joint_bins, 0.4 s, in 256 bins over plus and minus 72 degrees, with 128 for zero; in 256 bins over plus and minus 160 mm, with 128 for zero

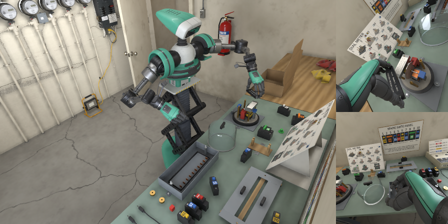R joints -15 53 41 115 91 -71 27, 420 -374 241, 13 69 -72, 98 -17 1, 16, tips 15 25 124, 15 69 125, 6 44 74, -10 40 66, -22 39 59. L joints 75 63 -71 116 67 -63 30, 493 169 179, -1 0 -100, -90 43 0, 96, tips 15 12 123, 21 -107 124, 4 -107 125, -13 -101 122, -28 -98 106. Torso joints 311. Base. Camera 1108 -993 912, -66 49 -57, 64 76 -9

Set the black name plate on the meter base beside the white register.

128 128 128 128 128 128 128 43 128 128 128 128 128 128 128 128 128 128 128 128 128 128 128 126 117 131 115 163 129 63 236 128 128 128 128 128 128 128 128 128 128 128 128 128 128 128 129 128 128 128
